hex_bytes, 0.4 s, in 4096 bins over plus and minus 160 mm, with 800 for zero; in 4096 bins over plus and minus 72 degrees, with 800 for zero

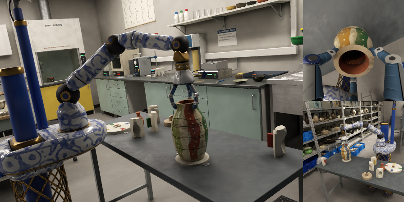R 119 247 1057, 0 100 -2, -44 -1 -90, 79, tips 0 -48 146, 42 25 146, -40 23 146. Base. Camera 499, -3 20 98, 99 13 0

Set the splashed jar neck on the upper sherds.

8017FD81C8008007F98CD800800800800800800800800800800800800
